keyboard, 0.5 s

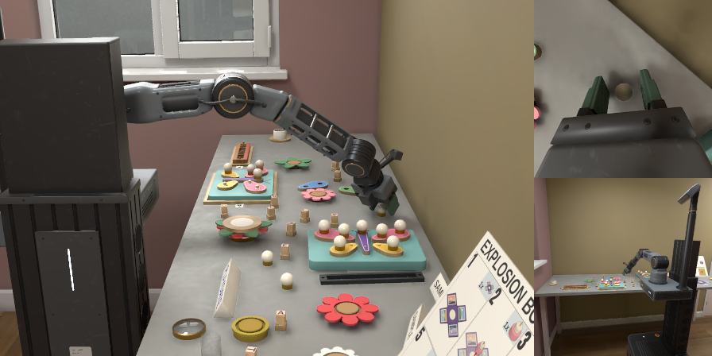R 292 584 1584, 42 80 43, 72 0 -69, 49. Base. Camera 612, -1 30 95, 100 2 0

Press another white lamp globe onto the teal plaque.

> x34
